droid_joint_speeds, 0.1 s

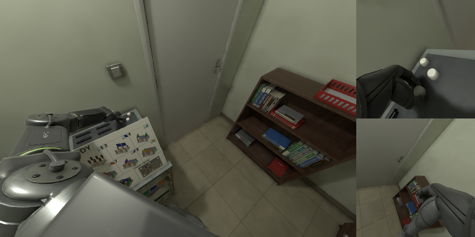R joints -23 134 46 93 111 -69 35, 525 -264 567, 0 0 -100, 100 0 0, 81, tips 13 -10 103, 18 89 104, 3 90 105, -11 90 102, -24 88 86. L joints 43 69 -81 56 62 -20 48, 468 628 23, 0 0 -100, -82 -58 0, 18, tips 13 -22 104, 20 -53 105, 5 -54 105, -8 -34 51, -17 -33 47. Torso joints 932. Base. Head 23 49. Camera 125 32 679, 61 26 -75, 39 -92 0

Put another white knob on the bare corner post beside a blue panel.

[0.00, 0.00, 0.00, 0.00, 0.00, 0.00, 0.00, 0.00, 0.000, 0.000, 0.000, 0.000, 0.000, 0.000, 0.000, 0.000, 0.000, 0.000, 0.000, 0.000, 0.000, 0.000, 0.000, 0.00, 0.03, 0.01, 0.06, -0.05, -0.02, 0.06, 0.95, 0.000, 0.000, 0.000, 0.000, 0.000, 0.000, 0.000, 0.000, 0.000, 0.001, 0.001, -0.012, -0.004, 0.000, -0.014, 0.000, 0.000, 0.000, 0.00, 0.00, 0.00]
